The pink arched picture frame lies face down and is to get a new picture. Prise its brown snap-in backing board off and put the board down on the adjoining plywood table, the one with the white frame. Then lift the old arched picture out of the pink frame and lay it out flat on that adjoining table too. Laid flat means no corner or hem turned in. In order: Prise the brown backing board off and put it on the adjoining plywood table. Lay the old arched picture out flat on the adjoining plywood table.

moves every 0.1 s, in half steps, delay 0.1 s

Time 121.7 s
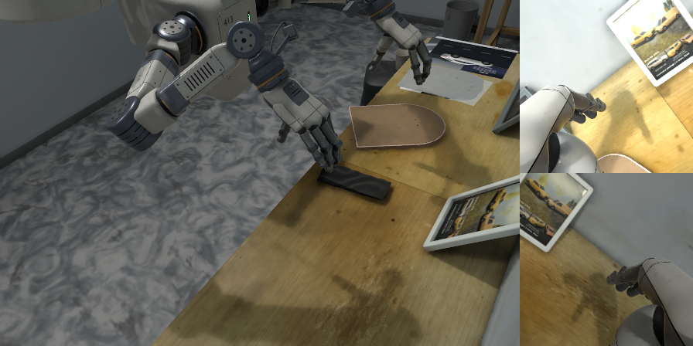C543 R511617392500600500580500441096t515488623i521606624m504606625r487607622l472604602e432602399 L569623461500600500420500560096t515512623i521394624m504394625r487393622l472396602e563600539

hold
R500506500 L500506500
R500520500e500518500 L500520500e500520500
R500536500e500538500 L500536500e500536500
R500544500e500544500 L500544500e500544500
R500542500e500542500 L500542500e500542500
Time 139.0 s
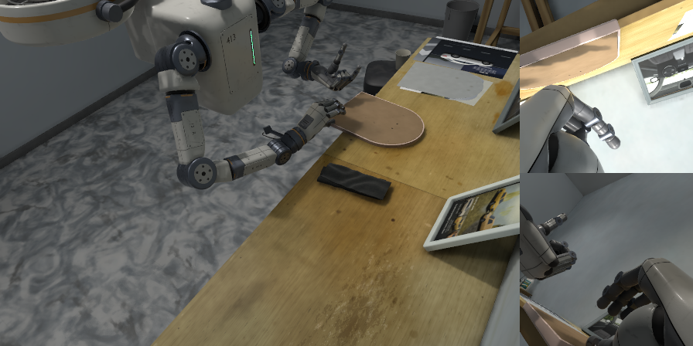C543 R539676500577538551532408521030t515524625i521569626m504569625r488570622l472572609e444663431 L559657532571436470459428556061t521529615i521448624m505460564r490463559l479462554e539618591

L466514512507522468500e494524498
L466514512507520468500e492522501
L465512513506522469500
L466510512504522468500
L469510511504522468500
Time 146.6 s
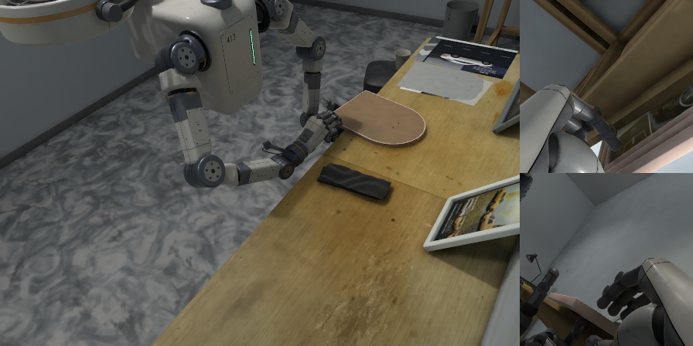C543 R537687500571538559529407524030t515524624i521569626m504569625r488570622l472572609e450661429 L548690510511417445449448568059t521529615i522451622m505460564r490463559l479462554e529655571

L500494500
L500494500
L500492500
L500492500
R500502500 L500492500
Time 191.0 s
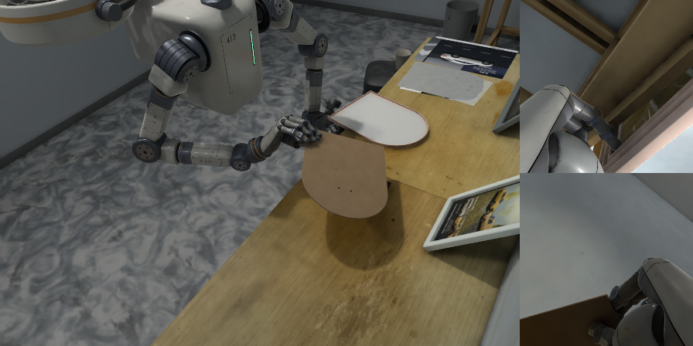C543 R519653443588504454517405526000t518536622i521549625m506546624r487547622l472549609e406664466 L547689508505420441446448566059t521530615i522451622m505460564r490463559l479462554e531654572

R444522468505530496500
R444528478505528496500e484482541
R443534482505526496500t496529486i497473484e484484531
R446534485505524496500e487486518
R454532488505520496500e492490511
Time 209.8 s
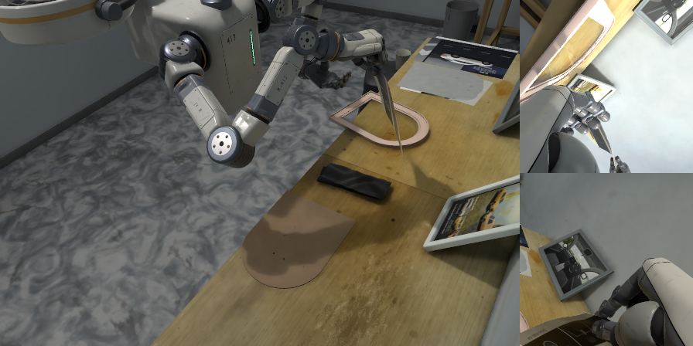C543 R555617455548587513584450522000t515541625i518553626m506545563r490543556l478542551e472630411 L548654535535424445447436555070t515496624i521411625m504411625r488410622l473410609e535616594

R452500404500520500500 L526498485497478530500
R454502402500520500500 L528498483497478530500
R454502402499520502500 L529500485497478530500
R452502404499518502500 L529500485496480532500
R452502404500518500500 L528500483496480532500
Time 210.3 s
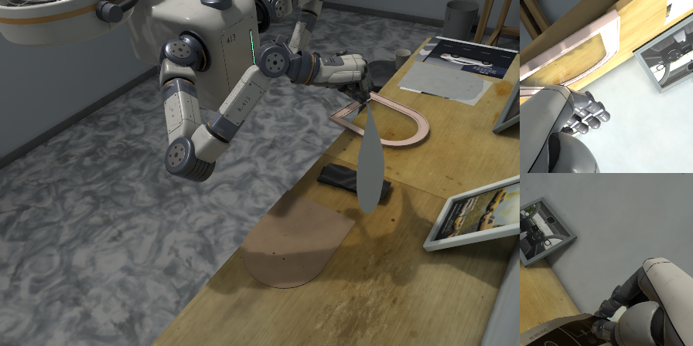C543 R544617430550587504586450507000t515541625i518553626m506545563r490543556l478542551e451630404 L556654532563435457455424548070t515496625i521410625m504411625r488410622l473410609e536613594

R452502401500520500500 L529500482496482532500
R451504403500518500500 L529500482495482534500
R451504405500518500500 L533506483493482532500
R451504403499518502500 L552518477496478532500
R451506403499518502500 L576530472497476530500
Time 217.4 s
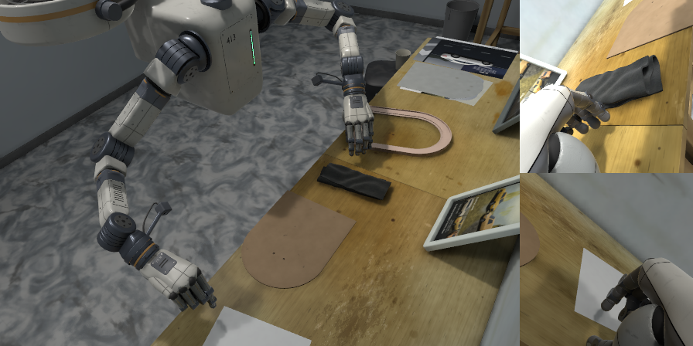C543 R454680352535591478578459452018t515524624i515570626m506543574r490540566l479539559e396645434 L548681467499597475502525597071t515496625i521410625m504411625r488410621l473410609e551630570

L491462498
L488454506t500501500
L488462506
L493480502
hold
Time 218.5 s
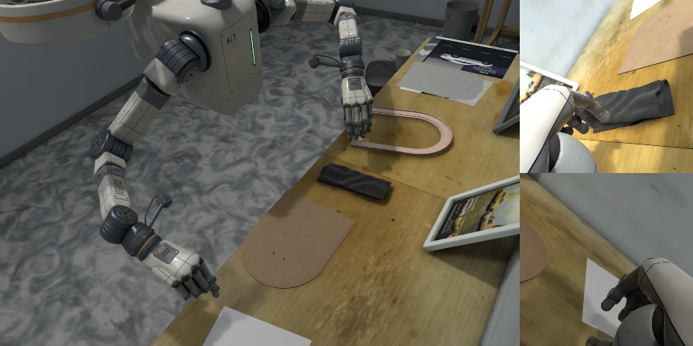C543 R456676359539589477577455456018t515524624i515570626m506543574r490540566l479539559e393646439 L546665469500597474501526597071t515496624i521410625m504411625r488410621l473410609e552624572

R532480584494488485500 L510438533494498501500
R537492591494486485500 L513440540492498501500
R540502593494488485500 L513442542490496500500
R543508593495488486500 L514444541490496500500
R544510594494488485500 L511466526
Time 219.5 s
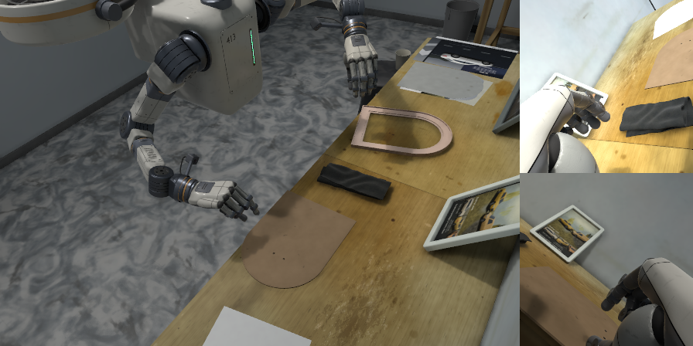C543 R478675406565573477569431477018t515524624i515570626m506543574r490540566l479539559e398657477 L550644481501594466498534594071t515496624i521410625m504411625r488410621l473410609e544609587

R524530518e516510512
R523518500
R522508487
R524502481
R526500479
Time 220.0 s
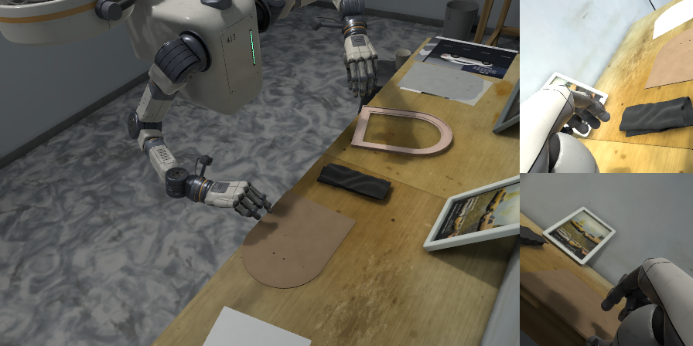C543 R485681410565572478569431477018t515524624i515570626m506543574r490540566l479539559e402660479 L550644481501594466498534594071t515496624i521410625m504411625r488410621l473410609e544610587

R524496481
R519486484t498508499
R511474488t496513499
R497456490t495518498
R486438489498502499500t494522497
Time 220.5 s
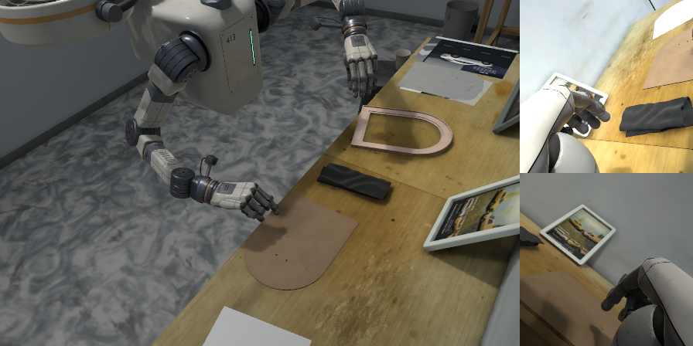C543 R488679407564574479570433477032t519510625i515570626m506543574r490540566l479539559e401660473 L550644481501594466498534594071t515496624i521410625m504411625r488410621l473410609e544610587

R471428488502502504500t499505499 L500498500
R466416482502504507500t501497501
R465410476501504508500
R469418474502504507500
R482452484
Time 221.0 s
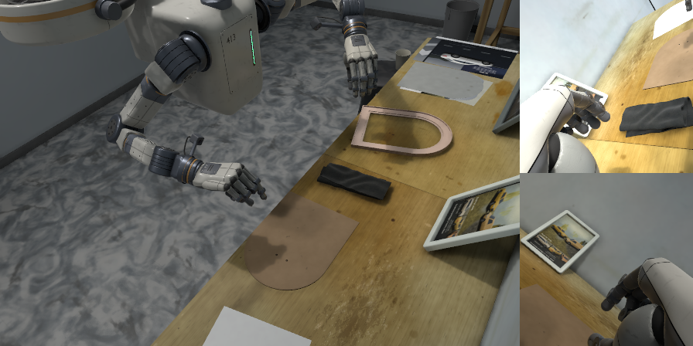C543 R481658402560576477572436474016t514526624i515570626m506543574r490540566l479539559e391652465 L550644481501594466498534594071t515496624i521410625m504411625r488410621l473410609e544610587

R495484494
R501498498500500500500t500499500
R500500500
hold
hold
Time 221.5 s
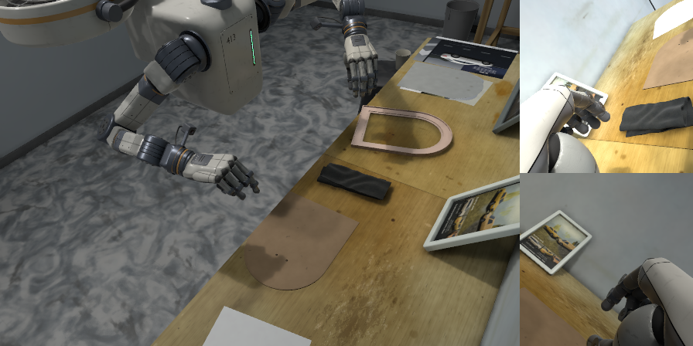C543 R478652400559578478573437473017t515525625i515570626m506543574r490540566l479539559e389650461 L550644481501594466498534594071t515496624i521410625m504411625r488410621l473410609e544610587

hold
hold
hold
hold
hold
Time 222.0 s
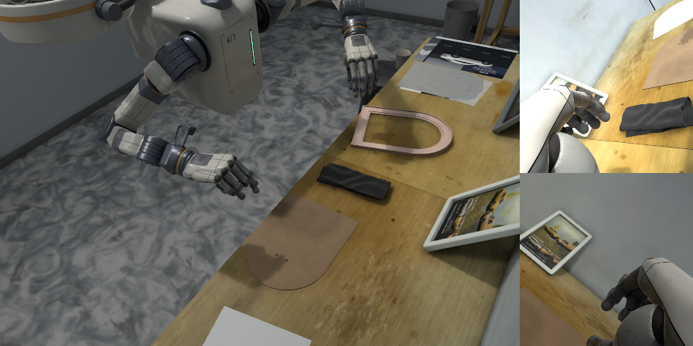C543 R478652400559578478573437473017t515524625i515570626m506543574r490540566l479539559e389650462 L550644481501594466498534594071t515496624i521410625m504411625r488410621l473410609e544610587

hold
hold
hold
hold
hold
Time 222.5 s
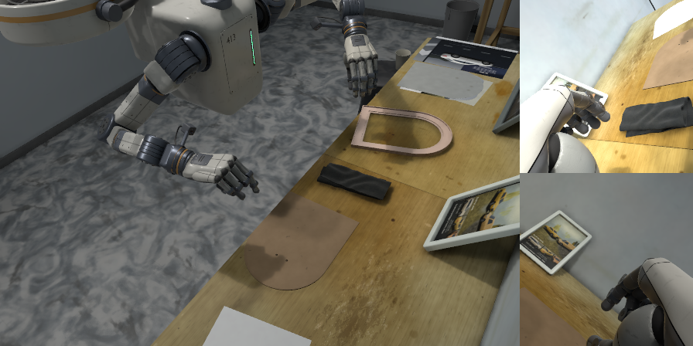C543 R478652400559578478573437473017t515524625i515570626m506543574r490540566l479539559e389650462 L550644481501594466498534594071t515496624i521410625m504411625r488410621l473410609e544610587

done
